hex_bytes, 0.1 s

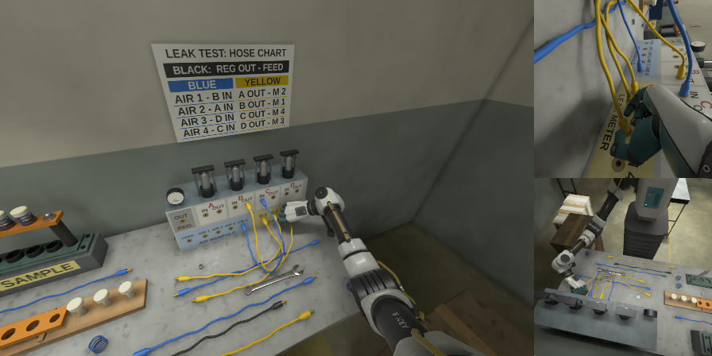R 85 614 604, -31 70 64, -92 -5 -38, 13, tips 18 27 106, 17 67 108, 6 43 75, -10 40 66, -22 39 60. Base. Head -22 33. Camera 1498, 0 56 83, 100 0 0

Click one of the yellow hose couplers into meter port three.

800800800800800800EDB800800800800800800800800800800800800800800800800800800800800
